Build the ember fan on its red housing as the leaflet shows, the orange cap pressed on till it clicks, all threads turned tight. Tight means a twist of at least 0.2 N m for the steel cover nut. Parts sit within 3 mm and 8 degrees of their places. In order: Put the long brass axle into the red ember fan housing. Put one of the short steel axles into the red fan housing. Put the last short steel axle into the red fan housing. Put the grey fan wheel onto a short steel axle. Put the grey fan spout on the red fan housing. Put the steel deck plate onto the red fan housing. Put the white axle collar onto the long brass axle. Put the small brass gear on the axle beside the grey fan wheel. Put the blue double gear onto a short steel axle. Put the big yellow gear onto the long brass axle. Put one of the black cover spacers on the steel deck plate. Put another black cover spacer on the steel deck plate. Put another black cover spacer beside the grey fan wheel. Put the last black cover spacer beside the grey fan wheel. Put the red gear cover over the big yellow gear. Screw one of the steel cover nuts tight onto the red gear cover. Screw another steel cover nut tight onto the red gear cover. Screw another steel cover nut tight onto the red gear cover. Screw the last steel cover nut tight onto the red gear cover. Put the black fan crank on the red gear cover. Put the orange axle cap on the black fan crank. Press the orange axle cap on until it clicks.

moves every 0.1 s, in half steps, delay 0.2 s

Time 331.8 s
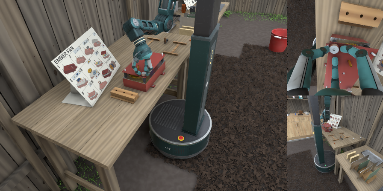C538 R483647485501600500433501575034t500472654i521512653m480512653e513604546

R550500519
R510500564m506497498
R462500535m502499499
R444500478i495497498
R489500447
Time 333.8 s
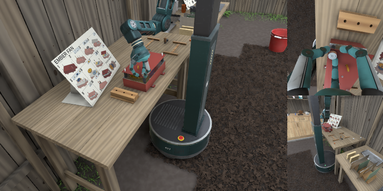C538 R486648481501600501433500575035t500476653i521512652m475515654e514604544

R462498538
R444500478
R491500446
R548502458
R550502516
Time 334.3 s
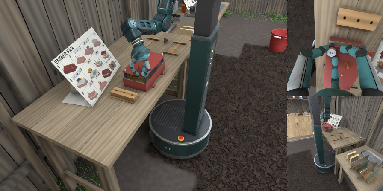C538 R483647483501600500434500575033t500475653i521512652m478513653e512604544

R510498564
R462498538
R441500481500498500500
R471500466500486500500
R517502486501474501500
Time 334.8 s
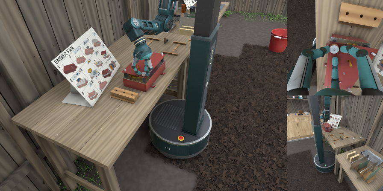C538 R483647486501600500433501574035t500471654i521512653m479512652e513604546

R532502503500468500500t500503499
R518498505500468500500
R507496504500468500500t500500499
R501498501500468500500t500499500
R496502498500480500500
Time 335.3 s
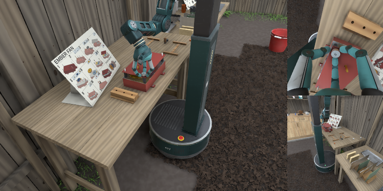C538 R486647485500600500416500554030t500477652i521512652m480512652e512603543

hold
hold
hold
hold
hold
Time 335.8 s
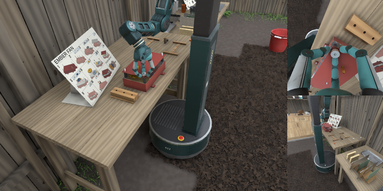C538 R485648484500600500411500546031t500476652i521512652m480512652e511603542

hold
R497500500
hold
hold
hold
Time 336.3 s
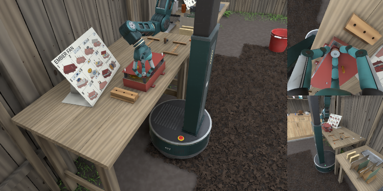C538 R485647484500600500411500546031t500476652i521512652m480512652e511603542

Rt500505500i496498500m504498500
hold
Rt500505500i496498500m504498500
Rt500505500i496497500m504498500
Rt500501500i499499500m501499500
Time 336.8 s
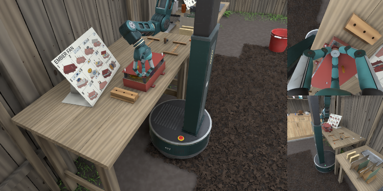C538 R485647484500600500411500546023t500481653i517510653m483510653e511603542

Rt500509495i487493493m513492493
Rt500519489i475486483m525486483
Rt500522487i472484480m527484480
Rt500521489i473485482m526485482
hold
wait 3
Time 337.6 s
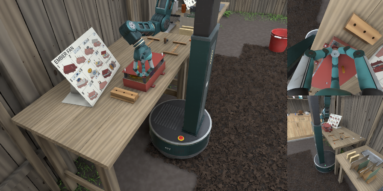C538 R485648485500600500411500546019t500483652i515509652m485509651e511603542

R501496499
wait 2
R501496499500528500500t500524486i470482477m529483478
R501496499500556500500
R501496499500570500500
R500496500500570500500
R500496500500570500500
R500496500500570500500
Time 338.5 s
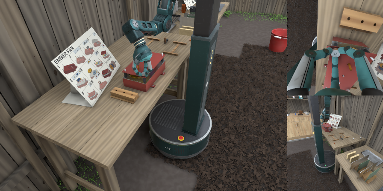C538 R486648484501600501440500580018t500484651i516509652m485508651e516605547

R499496501499572501500
R499496501499566501500
R499496501500542500500
R500496503500516500500
hold
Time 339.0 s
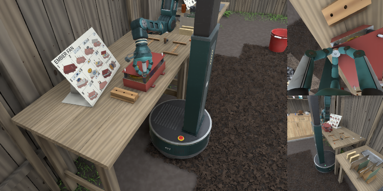C538 R486648484501600500492500600018t500484651i516509652m486508651e521608553

Rt500522487m529484480
R500496503500506500500
R500498503500524500500m529485480
R500498503500544500500
R500496503500556500500m529485480
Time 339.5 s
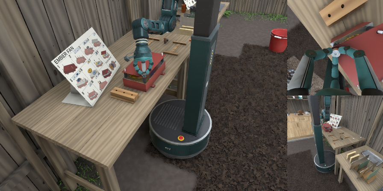C538 R486648484501600500500500600018t500484651i516509652m486508651e522608553

R500496503500556500500m529485480
R500498503500536500500m528485480
Rm528486480
Rm528486480
Rm528486480
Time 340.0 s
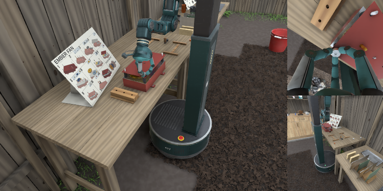C538 R485647484500600499534500594018t500484651i517510652m486508651e525609555

Rt500517491i475485484m522489486
Rt500506497i491495496m508496496
Rt500499500i500500501m499500500
Rt500499500i501500500
Rt500499500i501501500m499501500
Rt500499499i501501499m499501499
Rt500498499i502501499m498501499
hold
R500500500500498500500i501500500
R500500500500486500500
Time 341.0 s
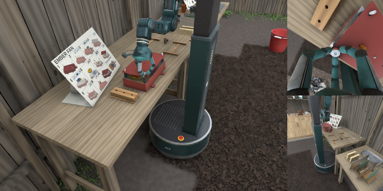C538 R485647484500600499534500594026t500479651i520512652m483510651e525609555

R500500500501474499500
R500500500500468500500t500499501m498501501
R500498500500466500500t500498501
R501500501500466500500
R499500501500466500500m499501501
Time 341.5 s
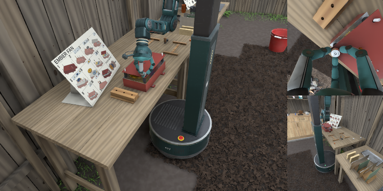C538 R486647484501600500513500599028t500478652i520512652m481511651e523608554

R500500500500466500500
R500498500500466500500t500499500
R500500500500468500500
R500500500500468500500
R500500500500466500500
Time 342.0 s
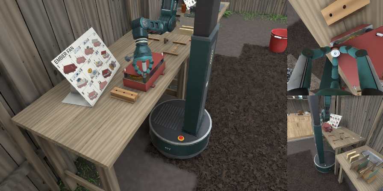C538 R485647484500600500482500598030t500477652i520512652m480512652e521608552

R500500500500466500500
R500500500501466499500
R500500500501470499500
R500500500500480500500
hold
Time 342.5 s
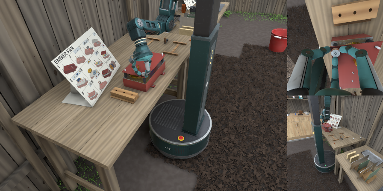C538 R485647484500600500453500588030t500476652i520512652m480512652e517606549

hold
hold
hold
R499500501
R499502501
hold
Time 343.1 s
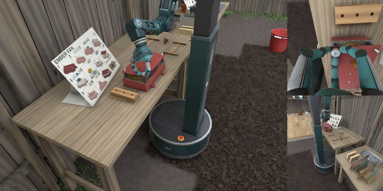C538 R486647484500600500450500587030t500476652i520512652m480512652e517606549

hold
hold
Rt500504500i496498500m504498500
hold
Ri496498500m504497500
Rt500504500i496498500m504497500
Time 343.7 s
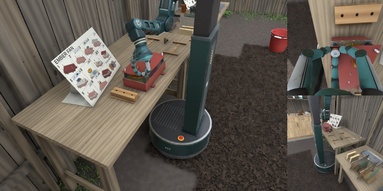C538 R485647484500600500450500587025t500479652i518510652m482510653e517606549

Rt500499500i501500500m505497500
Rt500504499i493496497m507496497
Rt500514493i481489488m518489488
Rt500519490i476486484m523487484
Rt500517491i477486485
Rm521488486
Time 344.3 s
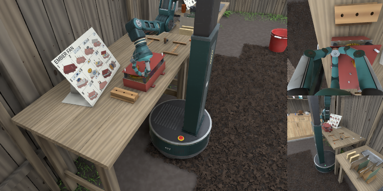C538 R485648485500600500450500587019t500482651i516509652m486508652e517606549

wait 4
R499496499
hold
hold
R499496499500526500500t500519490i473484482m526486482
R499496499500552500500t500522488i470482479m528484479
R499496499500562500500t500523486i469482477m529484477
R500498500500558500500t500523487m530483477
R503498500499538499500i471483478
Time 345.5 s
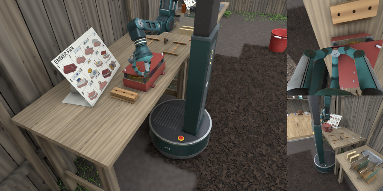C538 R485648484500600501472499596018t500483651i515509652m485509652e520607551

hold
R504498502499504501500
hold
hold
R506498500500524500500
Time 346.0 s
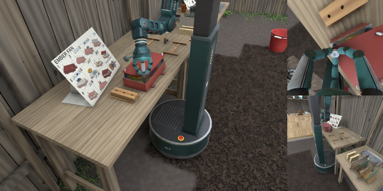C538 R485647484500600500493500600018t500483651i514508651m484509652e521608553

R506498500501548499500
R504498499500558500500i471484479m533482475
R502498496500556500500
R499498496500536500500i472484479m530483476
hold
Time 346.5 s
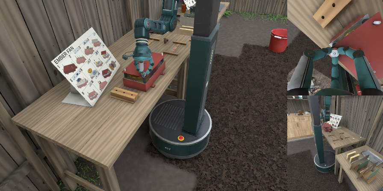C538 R485647485501600500524500597018t500481652i515508651m486508652e524608554

Rt500522487i469482477m529484478
R497500503499502501500
hold
R499500501500502500500
hold
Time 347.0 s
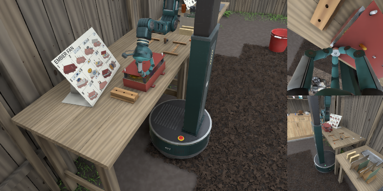C538 R486647484500600500534500594018t500483651i517510652m487508651e525609555

Rm529485479
Rt500516491i475486484m522488485
Rt500506497i491495496m508496496
Rt500499500i500500501m499500500
R497500503t500499500i501500500
Rt500499500i501501500m499500500
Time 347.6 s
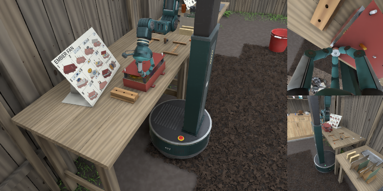C538 R486647484500600500534500594020t500482651i518510653m485508652e525609554

Rt500498499i502501499m499500499
Rt500497499i503502499m498501499
Rt500497500
Ri502501500m498501499
Rt500500501m499500500
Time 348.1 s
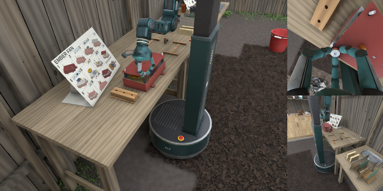C538 R485647484500600500535500594027t500478651i521512652m483510651e525609555

R500498500t500497501i503502501m495503501
R500488500t500495501i504502501m494504502
R499476501501500501500t500494500
R495462510504496502500t500496500i502501500
R489454524508490503500m498501500
R479458542514482509500
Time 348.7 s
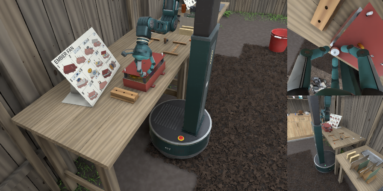C538 R485644485500600501534499594039t500472652i524514653m476514652e524608553

R472470558519474512500
R469482567521470511500
R466490570521470511500
R465494571521470511500
R466496570521470511500
